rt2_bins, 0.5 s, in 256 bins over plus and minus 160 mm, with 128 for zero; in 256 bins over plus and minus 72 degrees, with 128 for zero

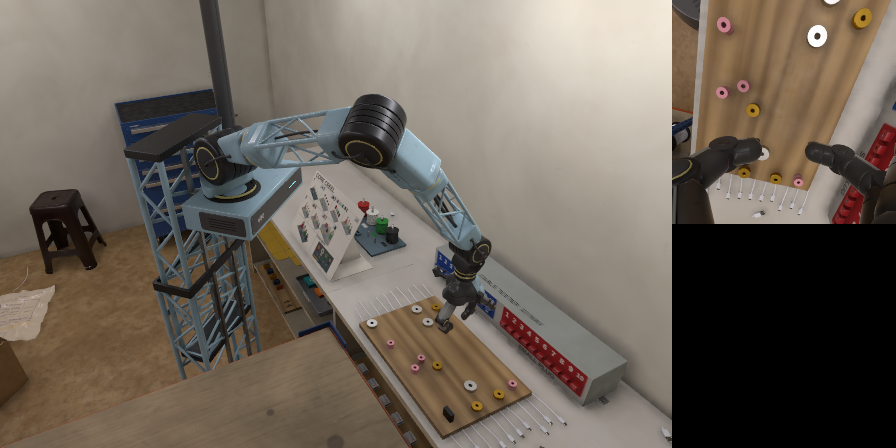R 721 55 165, -1 0 -100, 53 85 0, 45, tips 0 -36 158, 30 125 157, 0 33 160, -30 125 156. Base. Camera 758 -1016 1156, -30 79 -53, 94 34 -2

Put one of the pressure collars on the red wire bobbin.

0 174 66 80 128 128 128 178 128 128 128 128 128 128 128 128 128 128 128 128 128 128 128
